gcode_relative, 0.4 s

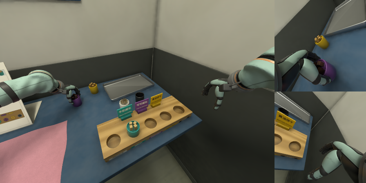R 575 -262 141, 0 0 -100, 100 0 0, 70, tips 12 -2 104, 18 80 105, 4 81 106. L 668 392 42, 0 0 -100, -100 0 0, 45, tips 13 -8 105, 18 -65 105, 3 -65 105. Base. Camera 264 6 412, 79 6 -61, 6 -100 -2

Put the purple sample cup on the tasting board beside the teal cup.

T1 G91 G1 X0.0 Y0.0 Z0.0 A0.0 B0.0 C0.0 S70.2
T2 G91 G1 X-5.2 Y-17.9 Z26.6 A0.0 B0.0 C0.0 S29.9
